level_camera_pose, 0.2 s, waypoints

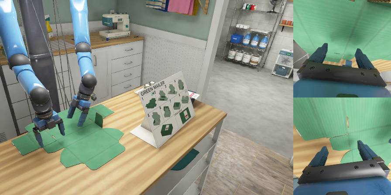R -393 659 750, 9 100 -1, 66 -5 75, 94. L -329 654 893, -30 89 -34, 75 0 -66, 88. Base. Camera 711, 4 48 88, 100 -8 0
R402665437509600499566495575094 L418663473470589466575500434088 B500500500

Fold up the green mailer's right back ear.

L417664473471590466575500434088
